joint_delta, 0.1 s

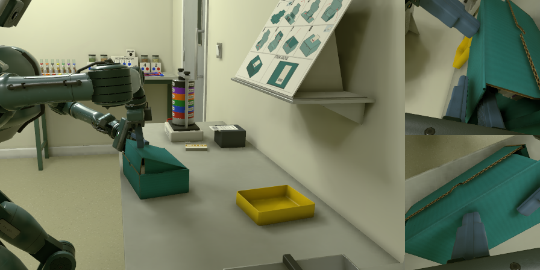R joints 96 23 -95 103 -90 80 -89, 436 -20 134, 11 9 -99, 17 98 11, 0. L joints 39 55 -67 119 -144 7 -53, 456 56 105, 54 -82 -20, -34 0 -94, 13. Torso joints 313. Base. Camera 305 -1155 464, 27 93 -26, 96 -27 2

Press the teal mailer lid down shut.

R498503498504494496503500 L501513502511506498503506 B500500500
